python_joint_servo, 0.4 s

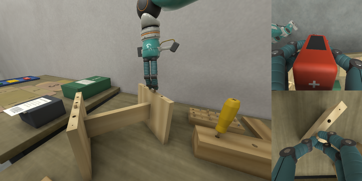R joints 106 31 -92 64 107 -87 -107, 532 -63 956, -9 -11 -99, -94 34 5, 0, tips 0 -6 145, 12 10 146, -12 1 145. L joints 100 142 -75 119 -65 106 59, 167 527 1134, -2 1 -100, 54 84 -1, 35, tips 0 25 144, 12 -27 146, -12 -27 146. Torso joints 478. Base. Head 0 22. Camera 201 0 1069, 93 0 -38, 0 -100 0
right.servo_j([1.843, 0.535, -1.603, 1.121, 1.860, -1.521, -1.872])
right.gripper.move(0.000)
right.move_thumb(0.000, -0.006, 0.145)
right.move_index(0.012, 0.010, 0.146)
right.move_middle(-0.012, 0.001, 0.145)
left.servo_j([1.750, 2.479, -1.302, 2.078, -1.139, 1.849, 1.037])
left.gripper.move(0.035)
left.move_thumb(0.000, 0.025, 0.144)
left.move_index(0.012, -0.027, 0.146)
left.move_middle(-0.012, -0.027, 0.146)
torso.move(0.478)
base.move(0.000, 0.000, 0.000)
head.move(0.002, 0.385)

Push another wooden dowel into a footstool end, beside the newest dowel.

right.servo_j([1.840, 0.532, -1.604, 1.122, 1.853, -1.517, -1.866])
right.move_thumb(0.000, 0.005, 0.140)
right.move_index(0.012, -0.003, 0.140)
right.move_middle(-0.012, -0.005, 0.142)
left.servo_j([1.750, 2.478, -1.298, 2.077, -1.137, 1.853, 1.038])
left.gripper.move(0.020)
left.move_thumb(0.000, -0.019, 0.118)
left.move_index(0.012, 0.013, 0.126)
left.move_middle(-0.012, 0.011, 0.129)
